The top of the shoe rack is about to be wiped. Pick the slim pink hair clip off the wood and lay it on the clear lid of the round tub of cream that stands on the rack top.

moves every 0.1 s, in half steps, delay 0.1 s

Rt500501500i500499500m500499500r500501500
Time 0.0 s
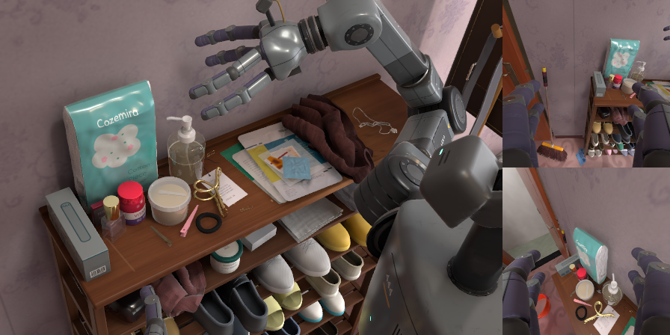C545 R500660467411546494499512599151t522413676i522587676m478587676r478413676e624706507 L469686355450530581584495554151t522588676i522412676m478412676r478588676e561739251

R501504494499502498500t500509500i500491500m500491500r500509500
R503508489498504497500t500512500i500488500m500488500r500512500
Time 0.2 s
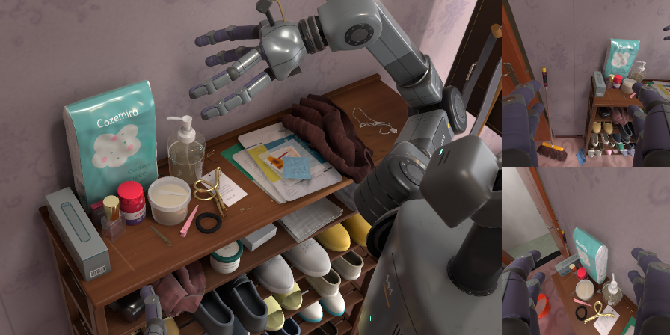C545 R500661467411546494500512599149t522416676i522584676m478584676r478416676e624706507 L469686355450530581584495554151t522588676i522412676m478412676r478588676e561739251

R504516479497506495500t500511500i500489500m500489500r500511500
R504524469493510493500t500507499i500490499m500490499r500510499
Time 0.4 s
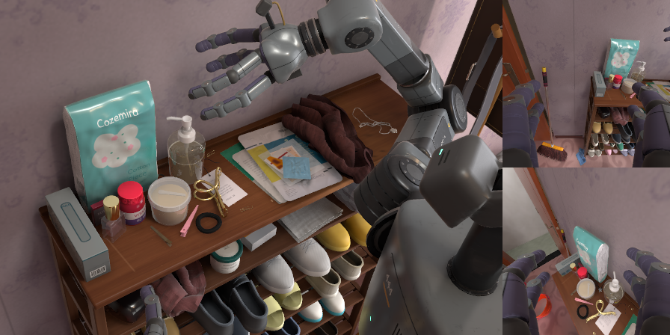C545 R501662466412547495501513599134t522423676i522577676m478577676r478423676e624705507 L469686355450530581584495554151t522588676i522412676m478412676r478588676e561739251

R506530461491516489500t500505500i500489500m500489500r500511500
R506534456489520486500t500505500i500489500m500489500r500511500
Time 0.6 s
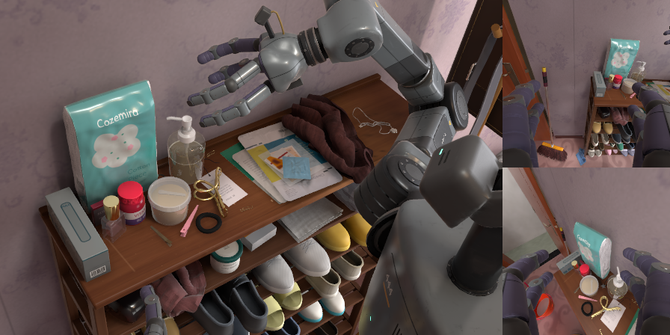C545 R501666461414551499509517598121t522428676i522569676m478569676r478431676e624702508 L469686355450530581584495554151t522588676i522412676m478412676r478588676e561739251

R504534457488522484500t500507500i500488500m500488500r500512500
R503534458487524482500t500508500i500489500m500489500r500511500
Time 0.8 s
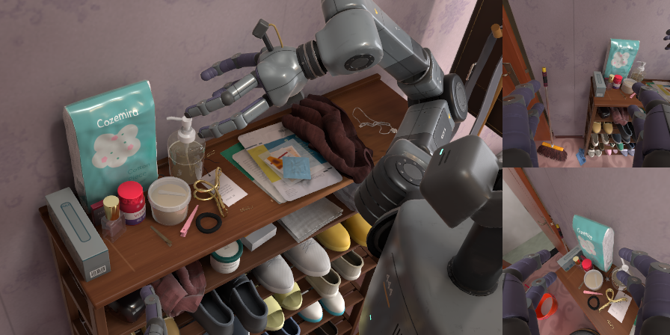C545 R502669457416554502516520597113t522431676i522563676m478563676r478437676e623699509 L469686355450530581584495554151t522588676i522412676m478412676r478588676e561739251

R502534461487524482500t500508500i500489500m500489500r500511500e433446529
R502532466487524482500t500508500i500488500m500488500r500512500
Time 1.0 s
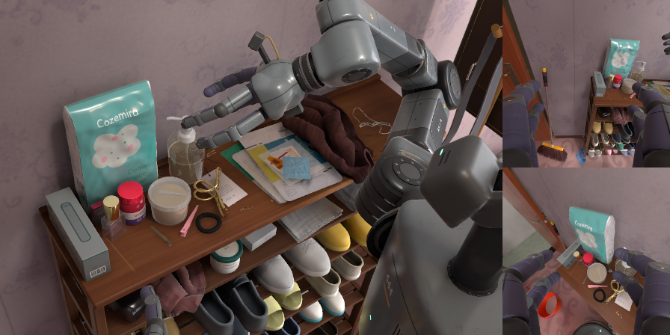C545 R503674452422562508529524593098t522438676i522555676m478555676r478445676e614690513 L469686355450530581584495554151t522588676i522412676m478412676r478588676e561739251

R502530468486524481500t500509500i500488500m500488500r500512500
R501528471486524481500t500509500i500488500m500488500r500512500
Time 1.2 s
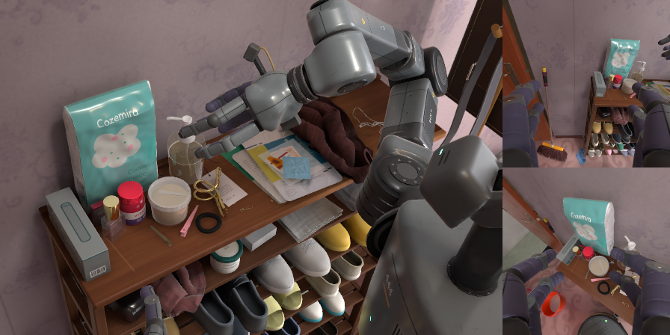C545 R503678449427568512539527588085t522443676i522547676m478547676r478453676e605685516 L469686355450530581584495554151t522588676i522412676m478412676r478588676e561739251

R498528473487524482500t500509500i500488500m500488500r500512500
R496528474487524482500t500510500i500488500m500488500r500512500
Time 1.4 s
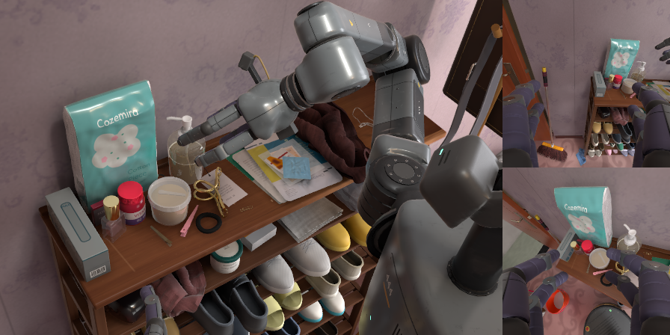C545 R503681446433573515549528583072t522449676i522540676m478540676r478460676e594682518 L469686355449530581584495554151t522588676i522412676m478412676r478588676e561739251

R495526477487524482500t500512500i500488500m500488500r500512500
R496526479488522484500t500512500i500495500m500495500r500506500
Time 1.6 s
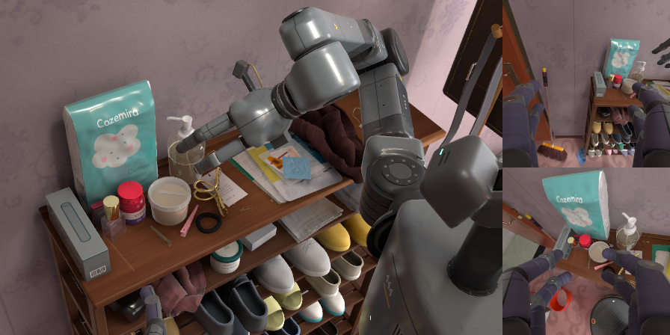C545 R503683444438577516556529578061t522454676i522535676m478535676r478465676e588681518 L469686355449530581584495554151t522588676i522412676m478412676r478588676e561739251

R496526482488522484500t500512500i500495500m500495500r500505500
R497526483488522484500t500512500
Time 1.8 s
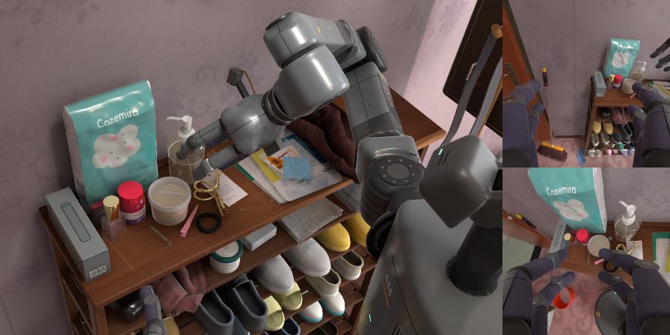C545 R503687441446582517566529569047t522464676i522530676m478530676r478470676e571682518 L469686355450530581584495554151t522588676i522412676m478412676r478588676e561739251

R496522486491520485500t500504499i500491498m500491498r500509498e438510487
R496516490493514488500t500513496i500477493m500477493r500522493e466500490
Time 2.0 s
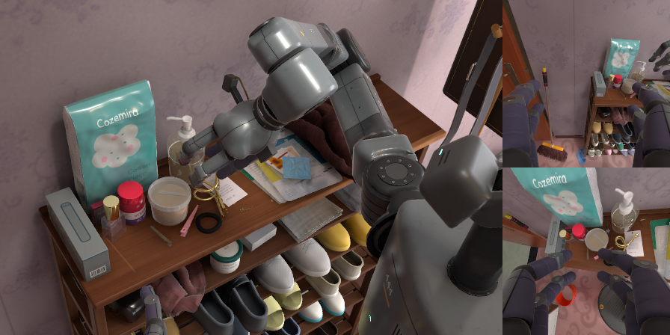C545 R502690440452586518573527563038t522470676i522527676m478527676r478473676e564683516 L469686355450530581584495554151t522588676i522412676m478412676r478588676e561739251

R498510492495510491500t500504499i500495499m500495499r500505499e482494494
R500510493496510493500t500512498i500490497m500490497r500510497e488492496
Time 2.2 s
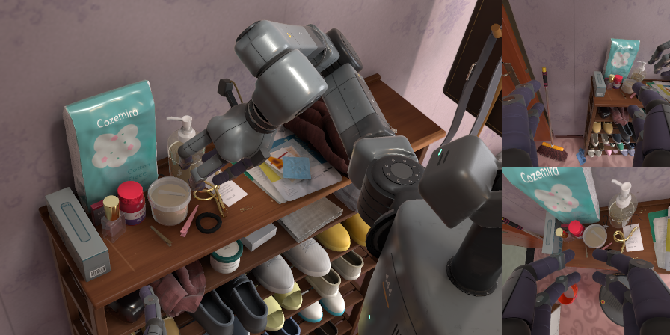C545 R502691439456588518576526559019t522476674i522515672m478515672r478485672e562683516 L469686355450530581584495554151t522588676i522412676m478412676r478588676e561739251

R498514492493512493500t500496503i500513504m500513504r500487504e491492496
R494520490490516487500t500495502e488492496
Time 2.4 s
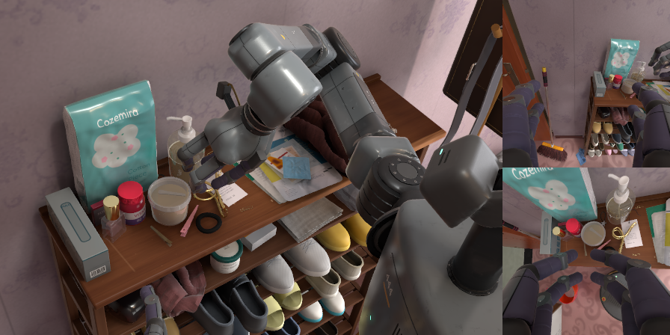C545 R502693438459590517580526555018t522479674i522516673m478516673r478484673e561682515 L469686355450530581584495554151t522588676i522412676m478412676r478588676e562739251

R493526488489520486500
R491528489489520486500
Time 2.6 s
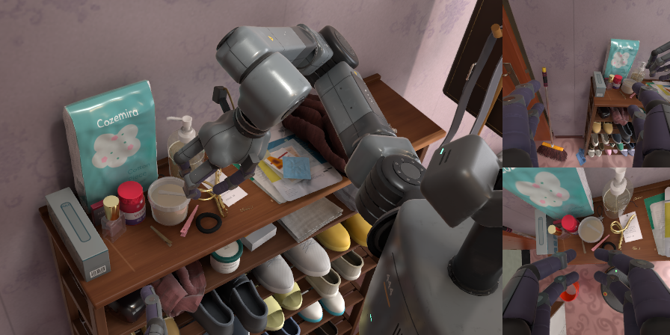C545 R501696437466592516585523547034t522473676i522526676m478526676r478474676e558681515 L469686355450530581584495554151t522588676i522412676m478412676r478588676e562739251

R492528491488520484500
R493528493488520484500
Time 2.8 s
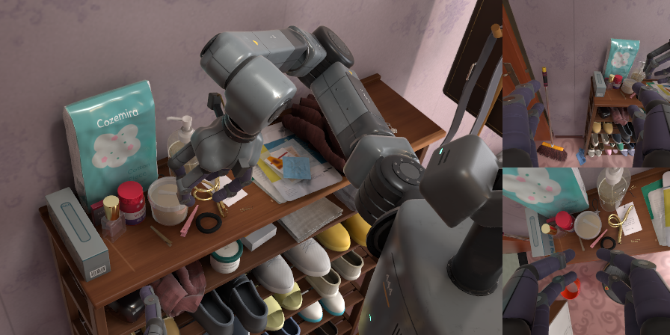C545 R501699436473595515590520540035t522473676i522527676m478527676r478473676e556681514 L469686355450530581584495554151t522588676i522412676m478412676r478588676e562739251

R491528494489520486500
R491532494489520486500
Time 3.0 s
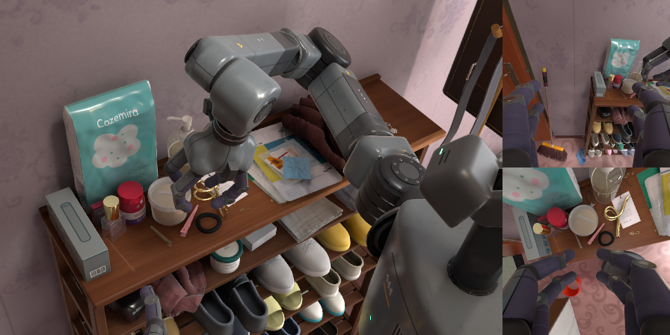C545 R500702435479597512594516532035t522473676i522527676m478527676r478473676e555682514 L469686355450530581584495554151t522588676i522412676m478412676r478588676e562739251

R490534495489520486500
R491534496487520487500
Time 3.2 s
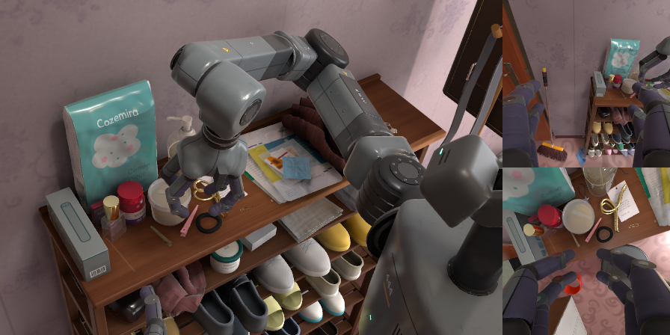C545 R499706434486599509596512523035t522473676i522527676m478527676r478473676e555683514 L469686355450530581584495554151t522588676i522412676m478412676r478588676e562739251

R489536497487520487500
R488542500489520486500
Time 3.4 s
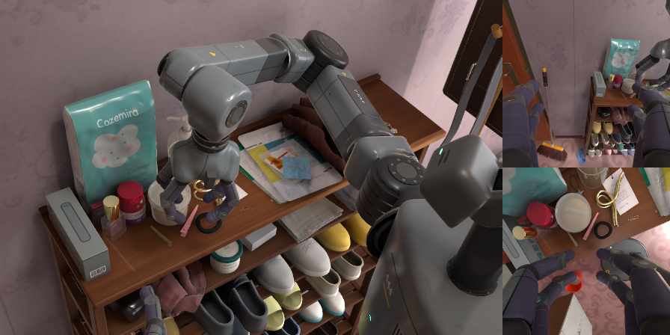C545 R498710434491599505599508515035t522473676i522527676m478527676r478473676e555684514 L469686355450530581584495554151t522588676i522412676m478412676r478588676e562739251

R487548501490518487500
R485556502492514491500
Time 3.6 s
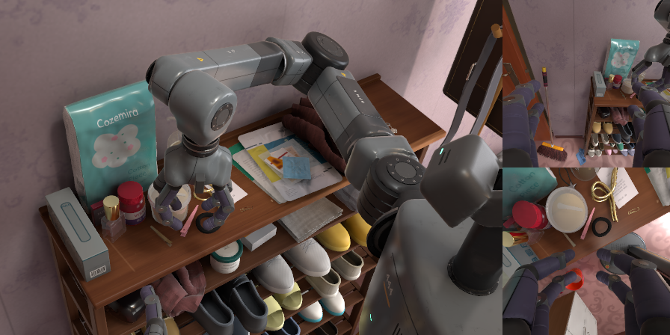C545 R497714434496600503599504509035t522473676i522527676m478527676r478473676e555684514 L469686355450530581584495554151t522588676i522412676m478412676r478588676e562739251

R487558506494510494500
R491556508
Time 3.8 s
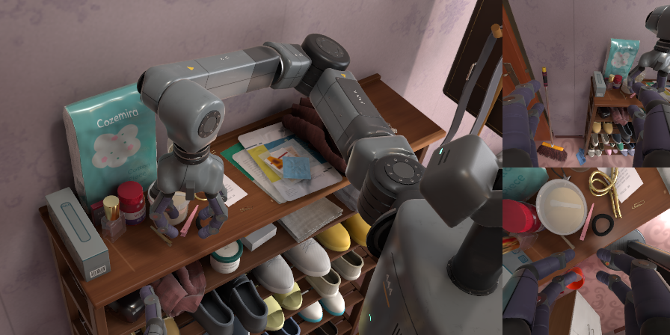C545 R495722434500600500600500504035t522473676i522527676m478527676r478473676e557686515 L469686355450530581584495554151t522588676i522412676m478412676r478588676e562739251

R493548507
R493534504500500500500
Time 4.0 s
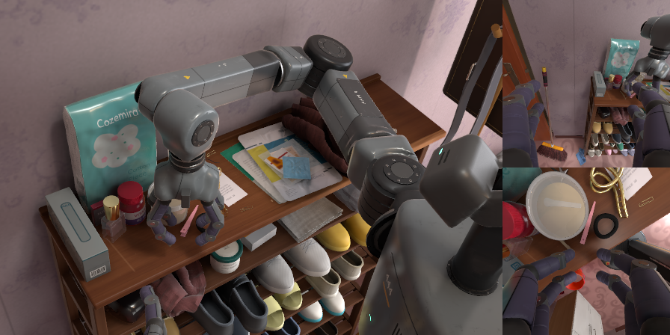C545 R494728435500600500600500503035t522473676i522527676m478527676r478473676e559687515 L469686355450530581584495554151t522588676i522412676m478412676r478588676e562739251

R495520503
hold
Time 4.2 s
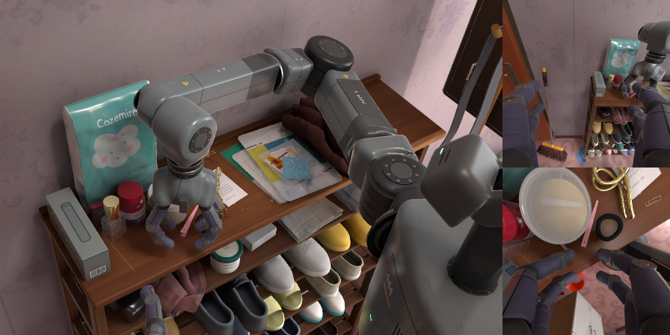C545 R494730435501600500600499503035t522473676i522527676m478527676r478473676e559687515 L469686355450530581584495554151t522588676i522412676m478412676r478588676e562739251

hold
hold
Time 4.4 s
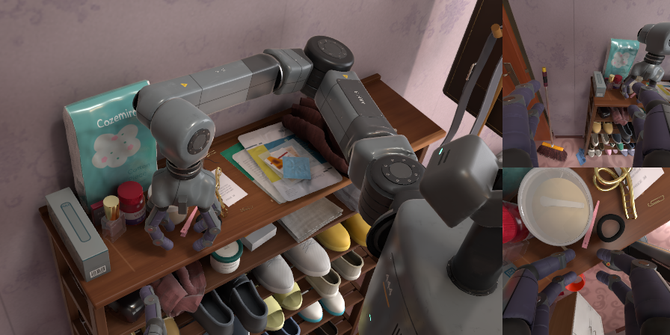C545 R493731435500600500600500503035t522473676i522527676m478527676r478473676e559687515 L469686355450530581584495554151t522588676i522412676m478412676r478588676e562739251

hold
R501504502t500503500i500497500m500497500r500503500
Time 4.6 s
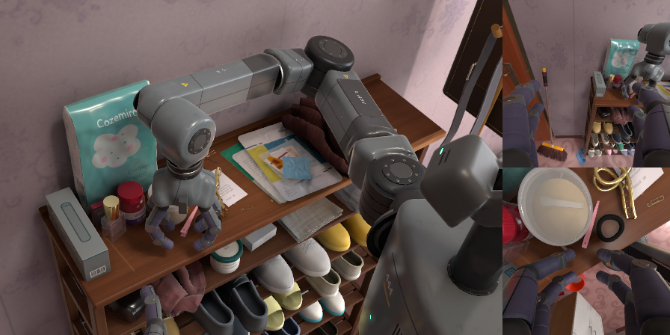C545 R494730435500600500600500503035t522473676i522527676m478527676r478473676e559687515 L469686355450530581584495554151t522588676i522412676m478412676r478588676e562739251

R499506503t500505500i500494500m500494500r500506500
R499510506t500505500
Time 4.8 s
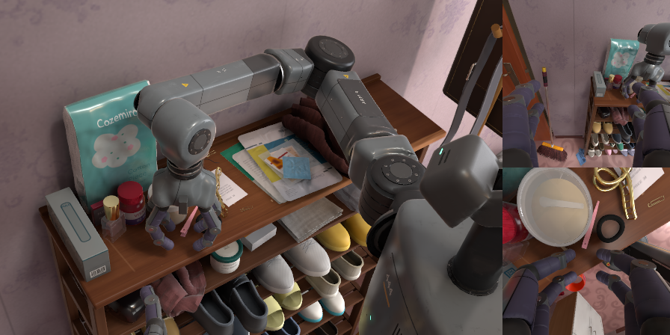C545 R494731436500600500600500503030t522475676i522525676m478525676r478475676e560687516 L469686355450530581584495554151t522588676i522412676m478412676r478588676e562739251

R498516508t500505500i500495500m500495500r500505500
R500520507500502500500t500503499i500495498m500495498r500505498
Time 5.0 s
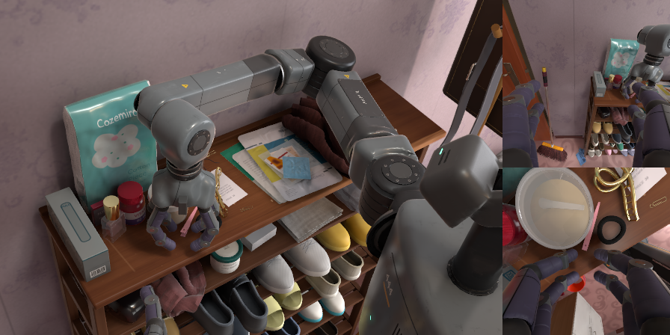C545 R493733437500600500600500503024t522478676i522521676m478521676r478478676e561687516 L469686355450530581584495554151t522588676i522412676m478412676r478588676e562739251

R500518507t500502500i500498500m500498500r500502500
R500516504
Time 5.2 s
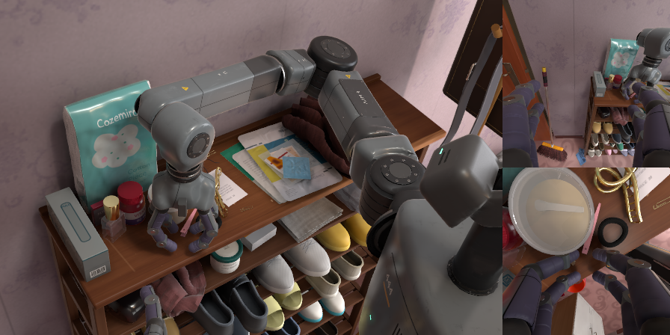C545 R493735437500600500600500502020t522480675i522519675m478519675r478481675e562688516 L469686355450530581584495554151t522588676i522412676m478412676r478588676e562739251

R499514503
R501512502
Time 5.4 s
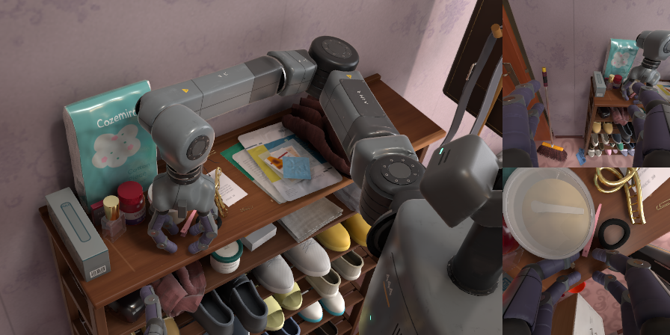C545 R493736438500600499600500502020t522480676i522520676m478520676r478480676e562688516 L469686355450530581584495554151t522588676i522412676m478412676r478588676e562739251

R501508502
hold
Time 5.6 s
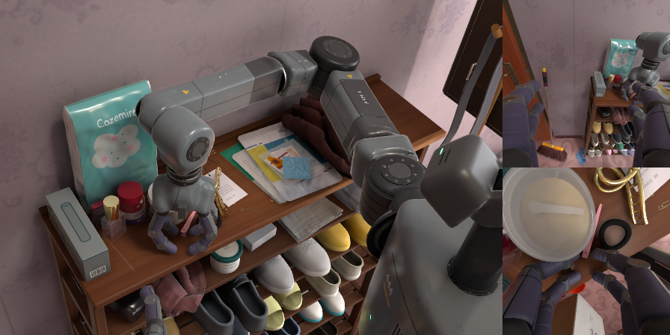C545 R493737438500600499600500502020t522480676i522519676m478519676r478480676e563688516 L469686355450530581584495554151t522588676i522412676m478412676r478588676e562739251

hold
R500506500t500504500i500496500m500496500r500505500
Rt500505500i500495500m500495500
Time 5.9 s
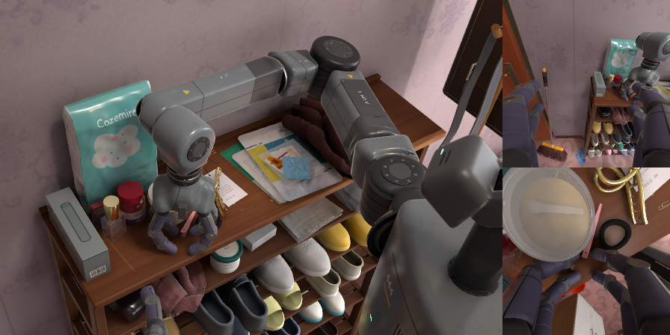C545 R493737438500600499600500502019t522480676i522519676m478519676r478480676e563688516 L469686355450529581584495554151t522588676i522412676m478412676r478588676e562739251

Rt500505500m500495500r500505500
Rt500505500i500495500m500495500r500505500
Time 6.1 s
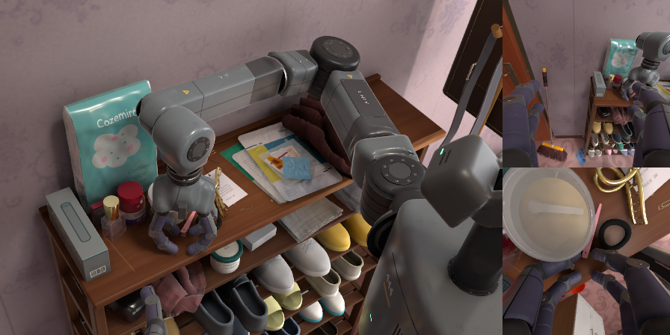C545 R493737438500600499600500502012t522484676i522516676m478516676r478483676e563688516 L470686355450530581584495554151t522588676i522412676m478412676r478588676e562739251

Rt500505500i500495500m500495500r500505500
Rt500505500i500495500m500495500r500505500
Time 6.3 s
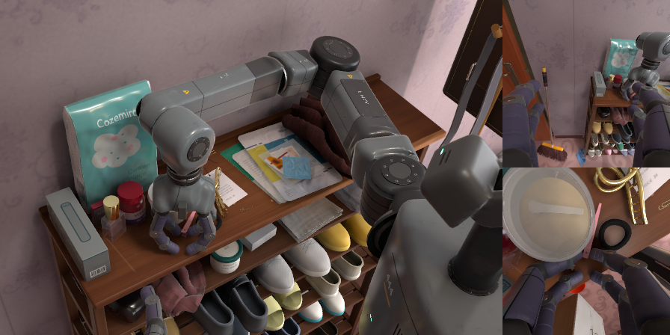C545 R493737438500600500600500502008t522487676i522514676m478514676r478486676e563688516 L469686355450530581584495554151t522588676i522412676m478412676r478588676e562739251

Rt500500499i500500499m500495500r500505500
Rm500495500r500506500
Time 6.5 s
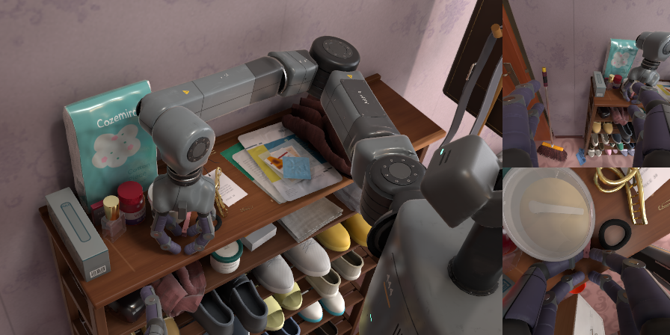C545 R493737438500600500600500502007t522488677i522514676m478510676r478489676e563688516 L470686355450529581584495554151t522588676i522412676m478412676r478588676e562739251

Rt500504499i500496499m500497499r500503499
Rt500508498i500489497m500493497r500506497
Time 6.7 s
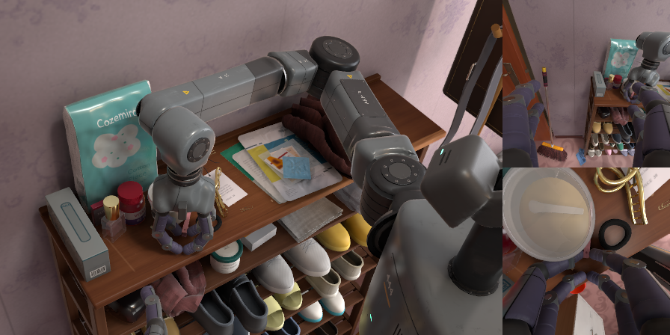C545 R493737438500600500600500502008t522487676i522514676m478509676r478491676e563688516 L469686355450530581584495554151t522588676i522412676m478412676r478588676e562739251

Rt500512496i500484494m500488494r500511494
Ri500483493m500486493r500513493
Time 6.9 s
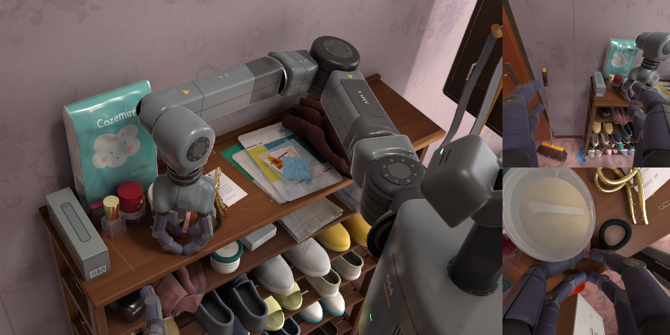C545 R493737438500600500600500502005t522489676i522513676m478508676r478492675e563688516 L469686355450530581584495554151t522588676i522412676m478412676r478588676e562739251

hold
hold
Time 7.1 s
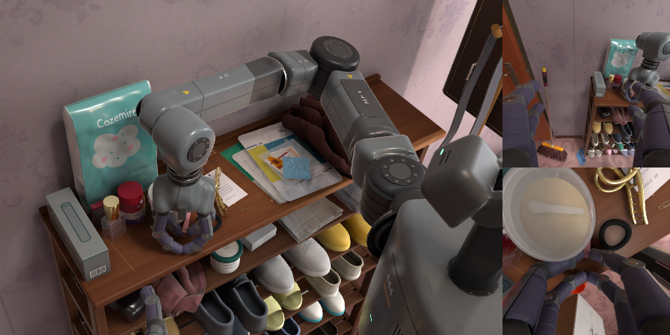C545 R493737438500600500600500502004t522489676i522513676m478507675r478493675e563688516 L469686355450530581584495554151t522588676i522412676m478412676r478588676e562739251

R506500499
R511494495
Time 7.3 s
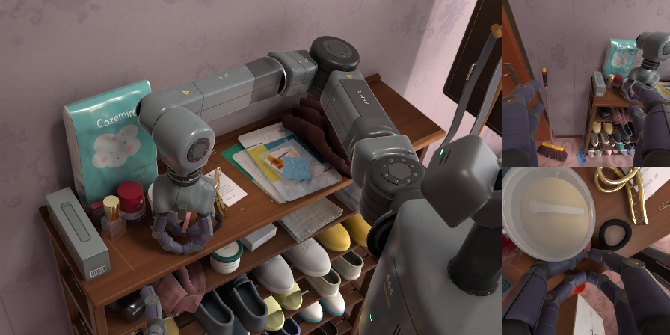C545 R493737438500600500600500502004t522489676i522513676m478507675r478493675e563688516 L469686355450530581584495554151t522588676i522412676m478412676r478588676e562739251

R517482494
R523466491
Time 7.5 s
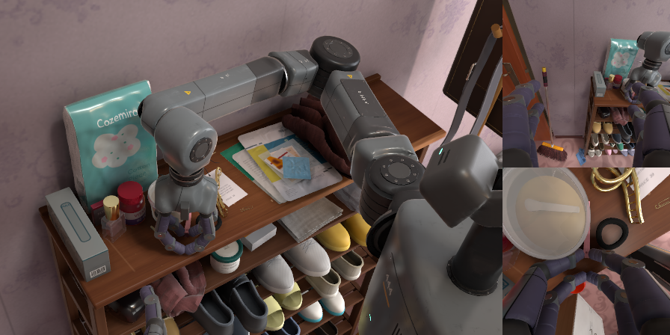C545 R495735437500600500600500502004t522489676i522513676m478507675r478493675e563687516 L469686355450530581584495554151t522588676i522412676m478412676r478588676e562739251

R528452488
R526442489
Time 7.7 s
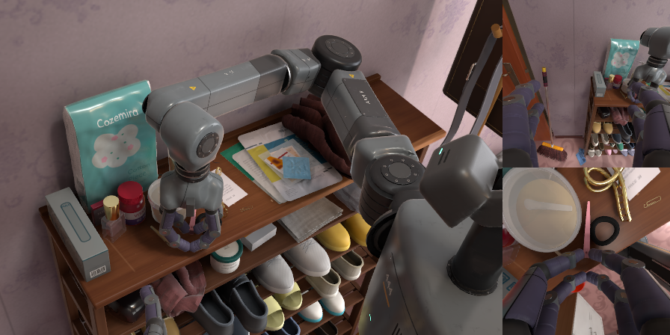C545 R498732436500600500600500502004t522489676i522513676m478507675r478493675e564687516 L469686355450530581584495554151t522588676i522412676m478412676r478588676e562739251

R511434495500496500500
R494434506499490498500
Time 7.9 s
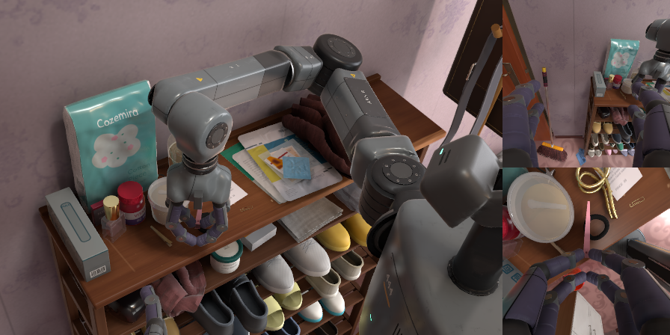C545 R500723435500600500600500504004t522489676i522513676m478507675r478493675e562686516 L469686355450529581584495554151t522588676i522412676m478412676r478588676e562739251

R472450519499482498500
R457474529500474500500
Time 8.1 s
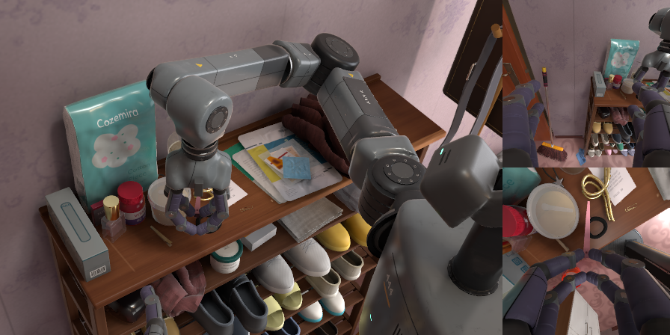C545 R497717437500600499599500510004t522489676i522513676m478507675r478493675e560686516 L469686355450529581584495554151t522588676i522412676m478412676r478588676e562739251

R455496530502478499500
R462506523502486499500
